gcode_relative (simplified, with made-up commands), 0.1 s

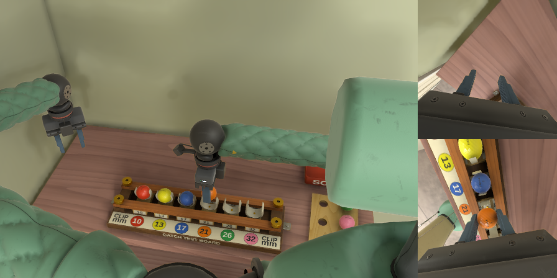R 641 184 104, 0 0 -100, 97 -26 0, 40. L 827 588 140, 0 0 -100, 33 -94 0, 50. Base. Camera -149 223 1022, 74 -4 -67, -6 -100 -1

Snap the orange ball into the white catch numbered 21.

T1 G91 G1 X-0.1 Y-0.1 Z-2.3 A0.0 B0.0 C0.0 S30.8
T2 G91 G1 X0.0 Y-0.4 Z0.2
